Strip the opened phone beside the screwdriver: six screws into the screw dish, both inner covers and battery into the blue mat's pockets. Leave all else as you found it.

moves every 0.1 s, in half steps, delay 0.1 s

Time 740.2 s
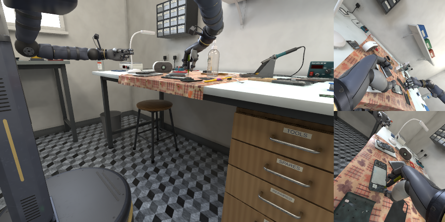C517 R527508472490598514448483584023t515528624i524566625m506566625r490540564l478540557e517444378 L441486520585500447447500415035t515478624i524428625m506428625r490460566l478461559e330483471

R497518493497546501500e509484456
R498518496497550501500l501500501e512472463
R498518496497550501500e513464475
R498518496499546502500e513458487
R496520495499538502500e509470497
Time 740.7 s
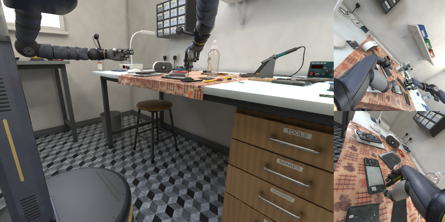C517 R527508472496599516486484598023t515528624i524566625m506566625r490540566l479539559e520437368 L442486519585500447447500415035t515478624i524428625m506428625r490460566l478461559e330483471

R496520495497532501500e502492497
R493520496497530501500e493522488
R495518497499532502500e484550480
R498520496497542501500e472576480
R499520497497558501500e461592487
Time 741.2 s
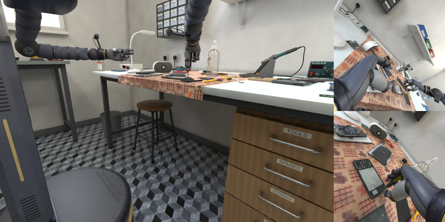C517 R525508472501598518518483597023t515528624i524566625m506566625r490540566l479539559e520437365 L441486520585500447447500415035t515478624i524428625m506428625r490460566l478461559e330483471

R499520497497570501500
R499518497497578501500
R500518500498584499500
R499518502498584499500
R496518502497584501500e460546581
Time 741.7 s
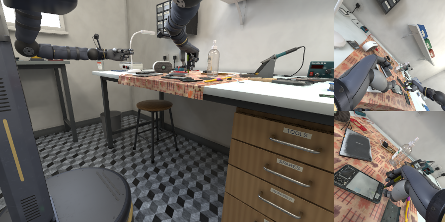C517 R525508472511598514573483566023t515528624i524566625m506566625r490540566l479539559e510458369 L441486519585500447447500415035t515478624i524428625m506428625r490460566l478461559e330483471

R498518503497584501500e459534590
R498518503497580501500e454528589
R499518502497566501500e458520576
R498518499497546501500e468512553
R499518497497524501500
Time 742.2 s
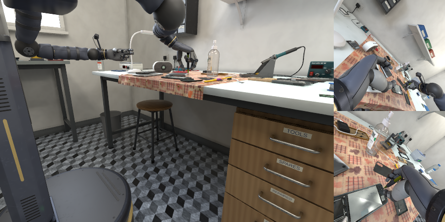C517 R525508473517598503598483501023t515528624i524566625m506566625r490540566l479539559e500466391 L441486520585500447447500415035t515478624i524428625m506428625r490460566l478461559e330483471

hold
hold
hold
hold
hold
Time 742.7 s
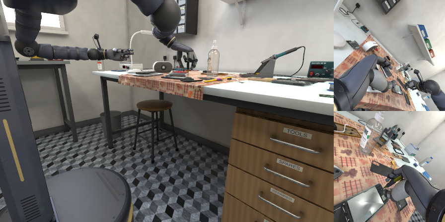C517 R525508473518598501598482491023t515528624i524566625m506566625r490540566l479539559e498466394 L441486519585500447447500415035t515478624i524428625m506428625r490460566l478461559e330483471

hold
hold
Rt500504500i500495500m500496500
hold
Ri500495500m500496500
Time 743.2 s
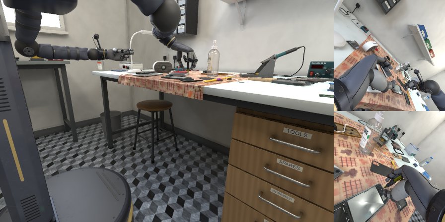C517 R525508473518598501598482491021t515529624i524565625m506565625r490540566l479539559e498466394 L441486520585500447447500415035t515478624i524428625m506428625r490460566l478461559e330483471

Rt500503500i500495500m500496500
Ri500495500m500496500
Rt500503500i500495500m500496500
Rt500503500i500499499m500496500
Rt500503500i500500499
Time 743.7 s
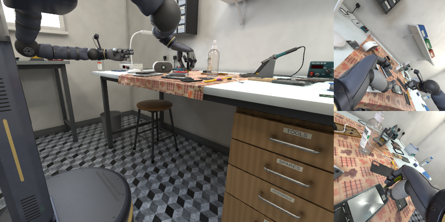C517 R525508473518598501598482491010t515534624i524558626m506559625r490540566l479539559e498466394 L441486520585500447447500415035t515478624i524428625m506428625r490460566l478461559e330483471

Ri500498499m500501500
Rt500505498i499494499m500497498r500500499
Rt501512496i498491498m499493497r500500497l500500498
Rt502517493i497489496m499490495
R502518497498498503500m499492496r500500497l501500497
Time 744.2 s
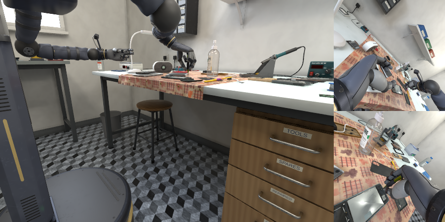C517 R525508473518598501598482491005t515537624i524556625m506557625r490540565l479540559e498466394 L441486520585500447447500415035t515478624i524428625m506428625r490460566l478461559e330483471

R500518496498492503500t502517494i498489496m500493497r500500497
R500518496499486502500l501501498
R500518496499482502500r500500497l500500498
R500518496498478503500l500500498
R500518496498474503500r500501497l500500498
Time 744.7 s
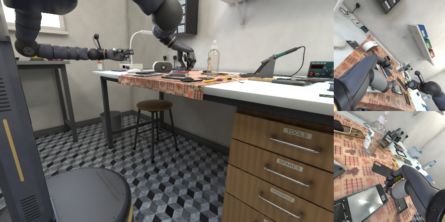C517 R525508473518598503598482500002t515538624i524555625m506555624r490540561l479540555e499466391 L441486519585500447447500415035t515478624i524428625m506428625r490460566l478461559e330483471

R500518496499470502500
R502518494499466502500r500501498l500501498
R502518494499462502500e522488455
R502518494499458502500r500501498
R502518494496456502500
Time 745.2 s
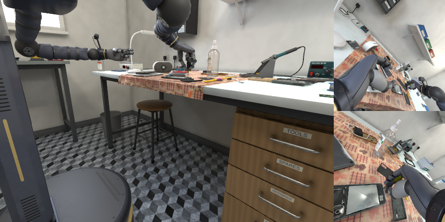C517 R525508473516598508594482529002t515538624i524555625m506555624r490541557l478541552e504464381 L441486519585500447447500415035t515478624i524428625m506428625r490460566l478461559e330483471

R502518494496458502500
R502518494499458502500t502516494m500494497r499502499l500501499
R503518495499458502500
R503518495499458502500e518474464
R503518495499456502500
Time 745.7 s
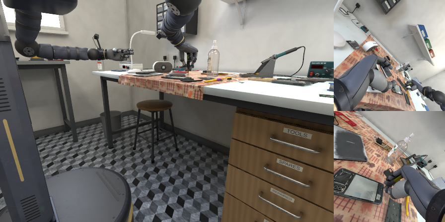C517 R525508472512598513575482564002t515538624i524555625m506555624r490543556l478542551e510459370 L441486519585500447447500415035t515478624i524428625m506428625r490460566l478461559e330483471

R503518495499456502500
R503518495496458502500
R503518495496458502500
R503518495499458502500
R503518495499456502500
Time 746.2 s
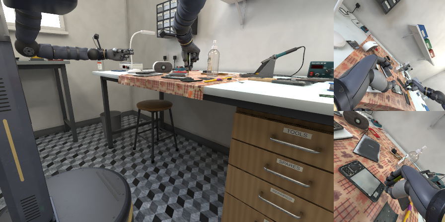C517 R525508472506598516544483588002t515538624i524555625m506555624r490543555l478542551e515450364 L441486519585500447447500415035t515478624i524428625m506428625r490460566l478461559e330483471

R502520497496456502500t502515494m500495498
R502520497496460502500
R503518495499462502500
R505518496497462501500
R505518496497462501500
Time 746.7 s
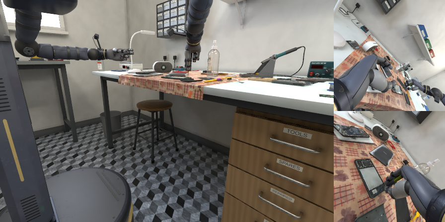C517 R526508472500598518506483598002t515538623i524555625m506555625r490543555l478542551e520438365 L442486520585500447447500415035t515478624i524428625m506428625r490460566l478461559e330483471

R504518498497460501500
R502518497499460502500
R502518497499462502500
R501518498497464501500
R501518498497468501500
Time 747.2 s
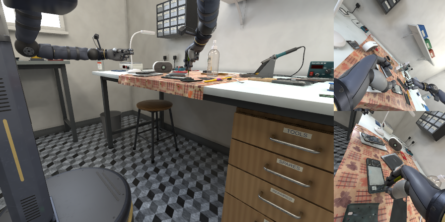C517 R526508472493598516471483594002t515538623i525555625m506555625r490543555l478542551e519442370 L442486519585500447447500415035t515478624i524428625m506428625r490460566l478461559e330483471

R501518498497474501500
R501518498497478501500e496504528
R501518498498482499500
R499518497500486500500t502516494i497489495
R499518497499492502500
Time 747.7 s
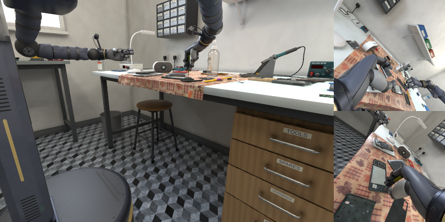C517 R527508472490599514450483585002t515538623i525555625m506555625r490543555l478542551e518443377 L442486519585500447447500415035t515478624i524428625m506428625r490460566l478461559e330483471

hold
Ri497491497m499493497
hold
hold
hold
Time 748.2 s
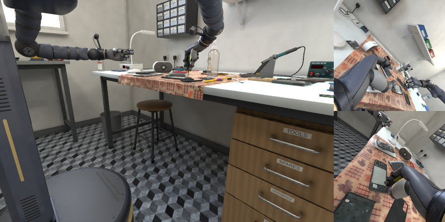C517 R527508472489598514448482583002t515538623i524555625m506555624r490543555l478542551e517443378 L441486519585500447447500415035t515478624i524428625m506428625r490460566l478461559e330483471

Rt501512496i498493497m500495498
Rt500504499i499498499m500498499
Rt500499500i500501500m500501500
Rt500498500i500502500m500502500
Rt500497500i500503500m500504500
Rt500496500i500504500m500505500
Rt500492500i500510499m500509500r500498504l501498504
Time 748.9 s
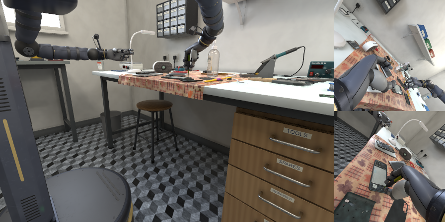C517 R527508472489598514448482583009t515534624i524558626m505558625r490543555l478542551e517443378 L441486520585500447447500415035t515478624i524428625m506428625r490460566l478461559e330483471

Rt500495501i500508500m501507501l500499503
Ri500505500r500498507l501498506
Rr500500504l500499503
R499518497497502501500t501500500r500500502l500500503
R499518497496518500500r500500502l500500502
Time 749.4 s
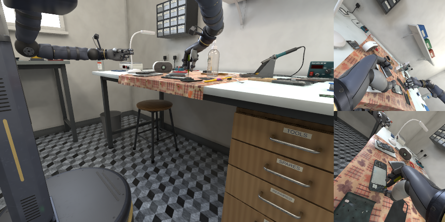C517 R526508472489598514448482583022t515528625i524566625m506566625r490541562l478539556e517443378 L441486520585500447447500415035t515478624i524428625m506428625r490460566l478461559e330483471

R500518496497536498500t500499500
R500518493498546499500r500500502
R497518493499550502500r500500502l501500501e512472463
R496518495497550501500l501500501e516456479
R498520496497544501500e514454493
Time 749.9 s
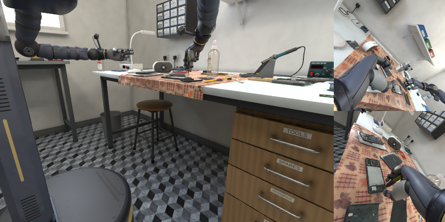C517 R527508472495599516482483597023t515528625i524566625m506566625r490541565l478539559e520439369 L441486519585500447447500415035t515478624i524428625m506428625r490460566l478461559e330483471

R495520497499536502500r500499501e509470501
R494518494499532502500e502494494
R494520494497530501500e493526488
R497520498497530501500e486546481
R499520497497536501500e475570479
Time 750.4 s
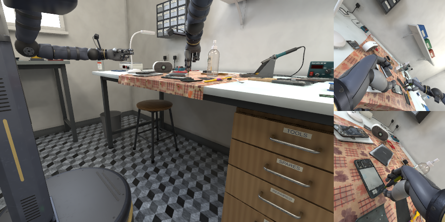C517 R525508472501598517514483598023t515528625i524566625m506566625r490540566l479539559e521434367 L442486519585500447447500415035t515478624i524428625m506428625r490460566l478461559e330483471

R498520496497552501500e466584486
R498520496497566501500
R501518498497576501500
R500518500499582502500
R499518502500584500500e463558562
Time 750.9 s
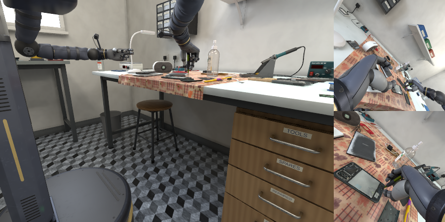C517 R525508472509599514564483575023t515528625i524566625m506566625r490540566l479539559e514452366 L441486519585500447447500415035t515478624i524428625m506428625r490460566l478461559e330483471

R498518503497584501500e462548578
R498518503497584501500e455542588
R496518502497582501500e453534591
R497518501497570501500e458522580
R500518500497554501500
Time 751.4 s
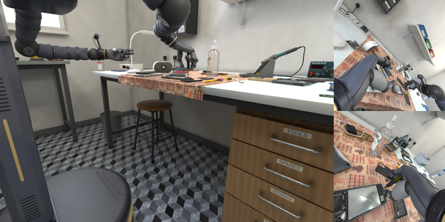C517 R525508473517598505598483509023t515528625i524566625m506566625r490540566l479539559e503464386 L441486520585500447447500415035t515478624i524428625m506428625r490460566l478461559e330483471

R501518498497532501500
hold
hold
hold
hold
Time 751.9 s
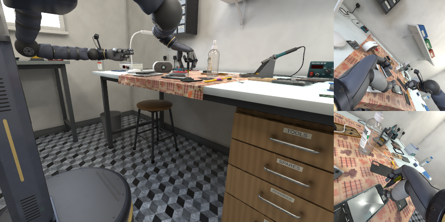C517 R525508473518598501598482490023t515528625i524566625m506566625r490540566l479539559e499465394 L441486519585500447447500415035t515478624i524428625m506428625r490460566l478461559e330483471

hold
hold
hold
R499518497498500503500
hold
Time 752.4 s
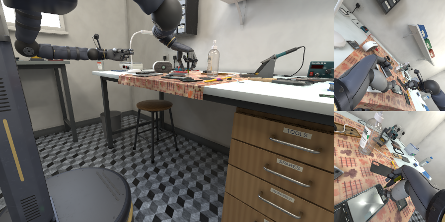C517 R525508473518598501598482490023t515528625i524566625m506566625r490540566l479539559e499465394 L441486520585500447447500415035t515478624i524428625m506428625r490460566l478461559e330483471

hold
hold
hold
Rt500506500i500495500m500495500
hold
Rt500506500i500495500m500494500
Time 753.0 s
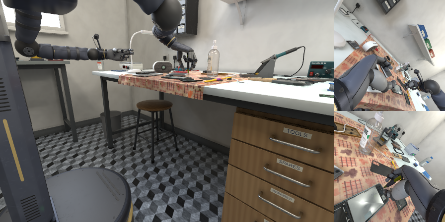C517 R525508473517598501598483490018t515530625i524564626m506563626r490540566l479539559e499465394 L441486520585500447447500415035t515478624i524428625m506428625r490460566l478461559e330483471

Rt500506500i500494500m500494500
Rm500495500
Rt500503499i499498499m500498499
Rt501508497i499497498m500497498r500500499l500500499
Rt502514494i498494497m499494496r500500497l500500497
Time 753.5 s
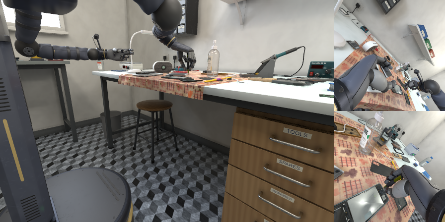C517 R525508473517598501598483490007t515536625i524559625m506558626r490540566l479539559e499465394 L441486520585500447447500415035t515478624i524428625m506428625r490460566l478461559e330483471

R501518498499498502500t502518493i498491497m499491496
R502518497499492502500r500500497l501501497
R503518495499488502500r500500497l501501498
R500518496499484502500t502518493l501501498
R500518496498478503500r500500497l500500498
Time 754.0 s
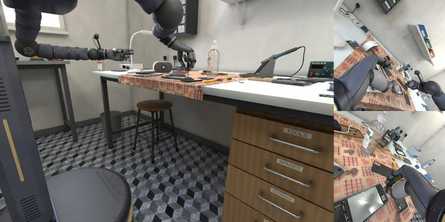C517 R525508473518598503598483497004t515538624i523557625m505555624r490540562l479540555e500465393 L441486520585500447447500415035t515478624i524428625m506428625r490460566l478461559e330483471

R500518496496474502500l500500498
R502518494497470501500i499491497r500501497l500500498
R502518494499464502500
R502518494499462502500t501517493r500501498l500501498e523488453
R503518495499460502500
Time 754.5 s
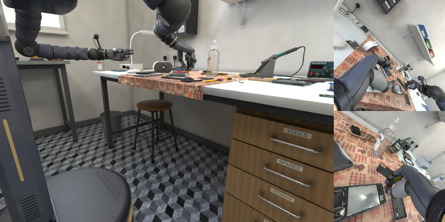C517 R525508473516598507595482525003t515538624i524557625m505555624r490541558l479541552e504464384 L441486520585500447447500415035t515478624i524428625m506428625r490460566l478461559e330483471

R503518495499458502500
R502518494499456502500i498492497m500495497r500501499
R503518495498456503500
R503518495498458503500
R503518495499458502500r499501499
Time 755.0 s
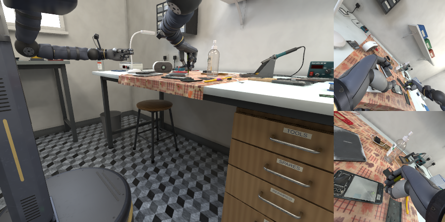C517 R525508472512598512578483560003t515538624i524557625m505555624r490542556l478541551e510459372 L441486519585500447447500415035t515478624i524428625m506428625r490460566l478461559e330483471

R503518495499458502500e518472469
R503518495497458501500
R503518495497458501500
R503518495499456502500
R503518495499456502500
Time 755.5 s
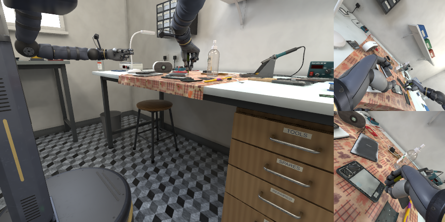C517 R525508472507598516548483586003t515538624i524557625m505555624r489542556l478542551e514451364 L441486520585500447447500415035t515478624i524428625m506428625r490460566l478461559e330483471

R502518497498458503500
R504518498496458502500
R502518497497458501500
R504518498499462502500
R505518496499464502500e505486518
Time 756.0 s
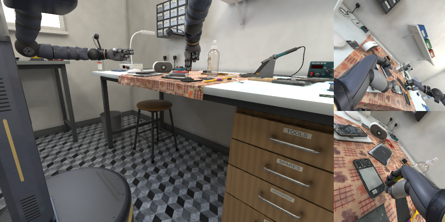C517 R526508472501598517511483598003t515538624i524557625m505555624r489542556l478542551e520439365 L442486519585500447447500415035t515478624i524428625m506428625r490460566l478461559e330483471

R505518496497464501500e495516511
R504518498497460501500e490530515
R503518499497458501500t498517493i498490496m500496498r500501500
R501518498499460502500
R501518498499464502500
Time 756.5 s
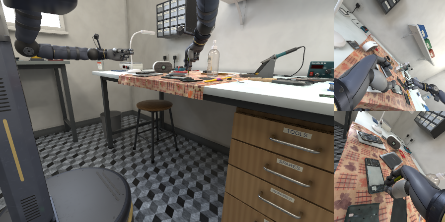C517 R526508472494599516476483596002t517539623i524557625m505554624r490543556l478542551e519440369 L441486519585500447447500415035t515478624i524428625m506428625r490460566l478461559e330483471

R501518498497468501500
R500518500497472501500
R500518500500476500500
R500518500500480500500
R498516499497486501500
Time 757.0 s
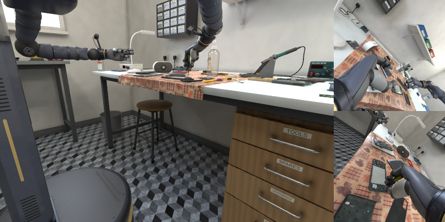C517 R527508472490598515452483586002t516539623i524557625m505554624r490543556l478542551e517444376 L442486519585500447447500415035t515478624i524428625m506428625r490460566l478461559e330483471

R498516499497492501500t497517493m501496499
hold
hold
hold
hold
Rt498509497i498495498m500498499
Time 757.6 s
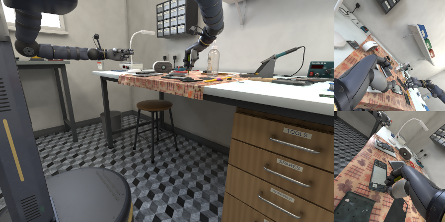C517 R527508472490599514448483584002t516539623i525557625m506555624r490543556l478542551e517444378 L442486519585500447447500415035t515478624i524428625m506428625r490460566l478461559e330483471

Rt500501500i500499500m500499500
Rt500499500i500501500m500501500
Rt500498500i500503500m500503500
Rt499497499i500504499m500505500
Rt499493500i500507500m500510501r500499502l500499501
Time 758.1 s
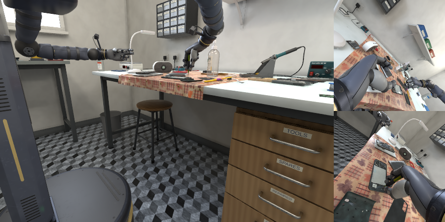C517 R527508472490598514448483583006t517536624i525560625m506556624r490543556l478542551e517444378 L442486520585500447447500415035t515478624i524428625m506428625r490460566l478461559e330483471

Rt499492500i500506500m500511500r500498503l500499504
R499518497t499494501i499503501m500508501r501497504l500499503
Rm500502500r500499506l501499505
Ri499500500r500500504
R499518497497508501500m500499500r500500503l500500503
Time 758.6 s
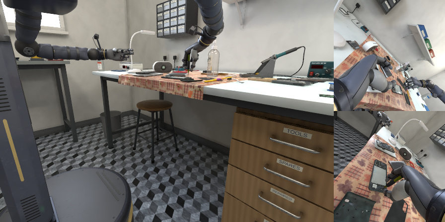C517 R527508472490598514448483583023t515528624i524565625m506567625r490540562l478540556e517444378 L441486520585500447447500415035t515478624i524428625m506428625r490460566l478461559e330483471

R498518496497526501500r500500502l500500502
R499518494498540499500r500500502e508492458
R497518493498548499500r500500502e511480457
R496518495497550501500l501500501e513468468
R498520496497548501500e514460485
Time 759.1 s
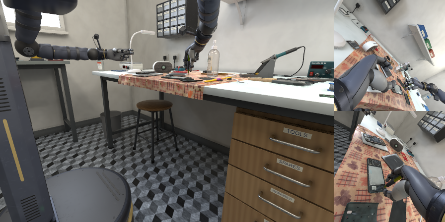C517 R526508472495599516476483596023t515528624i523566625m506566625r490541565l478540559e519441370 L441486519585500447447500415035t515478624i524428625m506428625r490460566l478461559e330483471

R498520496499542502500
R496518495499534502500l500499501e507476497
R494518494497532501500e500500493
R495520497497532501500e490532486
R497520498497532501500e481558481
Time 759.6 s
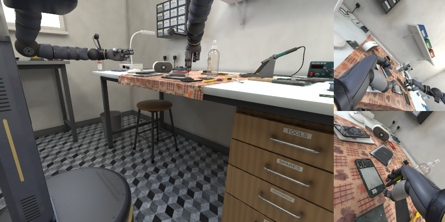C517 R526508472500598517511483598023t515528624i523566625m506566625r490540566l479539560e522433367 L441486520585500447447500415035t515478624i524428625m506428625r490460566l478461559e330483471

R498520496497544501500
R499520497497560501500
R501520498497570501500
R500518500499578502500
R497518501499584502500e465558551
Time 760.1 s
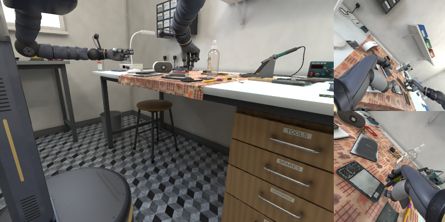C517 R525508472508599515558483580023t515528624i523566625m506566625r490540566l479539560e515449365 L441486519585500447447500415035t515478624i524428625m506428625r490460566l478461559e330483471

R497518501497584501500e464550570
R498518503497584501500e460546581
R498518503497584501500e454540589
R499518502497576501500e455528588
R497518501497562501500
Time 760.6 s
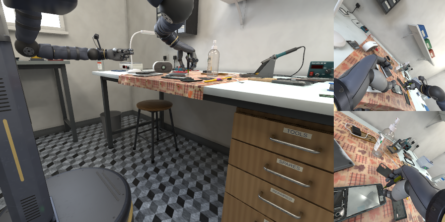C517 R525508473516598506597483516023t515528624i523566625m506566625r490540566l479539560e505462383 L441486520585500447447500415035t515478624i524428625m506428625r490460566l478461559e330483471

R498518499497542501500
R499518497497520501500
hold
hold
hold
